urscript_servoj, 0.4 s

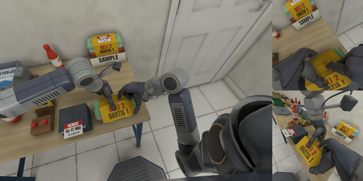R joints 29 7 -31 127 38 -99 -1, 360 -68 125, -15 36 -92, 88 48 5, 54, tips 15 0 124, 15 94 125, 6 43 74, -10 40 66, -21 39 60. L joints 23 76 -91 100 64 -79 83, 420 -10 96, -39 -21 -90, -92 0 40, 96, tips 15 16 122, 21 -107 124, 4 -108 124, -13 -107 121, -28 -105 102. Torso joints 583. Base. Head -18 56. Camera 100 -22 613, 53 -17 -83, -31 -95 0
servoj([0.5073, 0.1265, -0.5409, 2.2242, 0.6617, -1.7235, -0.0117]) # right
rq_move(112) # right
set_thumb([0.015, 0.000, 0.124]) # right
set_index([0.015, 0.094, 0.125]) # right
set_middle([0.006, 0.043, 0.074]) # right
set_ring([-0.010, 0.040, 0.066]) # right
set_little([-0.021, 0.039, 0.060]) # right
servoj([0.4079, 1.3252, -1.5812, 1.7371, 1.1247, -1.3770, 1.4531]) # left
rq_move(0) # left
set_thumb([0.015, 0.016, 0.122]) # left
set_index([0.021, -0.107, 0.124]) # left
set_middle([0.004, -0.108, 0.124]) # left
set_ring([-0.013, -0.107, 0.121]) # left
set_little([-0.028, -0.105, 0.102]) # left
set_torso([0.583])
set_base([0.000, 0.000, 0.0000])
set_head([-0.3132, 0.9735])

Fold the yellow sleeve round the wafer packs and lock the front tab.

servoj([0.5050, 0.1285, -0.5477, 2.1875, 0.6637, -1.7660, -0.0524]) # right
rq_move(115) # right
set_index([0.015, 0.091, 0.125]) # right
servoj([0.4333, 1.2895, -1.7119, 1.9094, 0.7779, -1.3370, 1.6574]) # left
set_thumb([0.014, 0.010, 0.123]) # left
set_middle([0.003, -0.108, 0.124]) # left
set_little([-0.028, -0.105, 0.101]) # left
set_base([0.000, 0.000, -0.0004])
set_head([-0.3116, 0.9726])
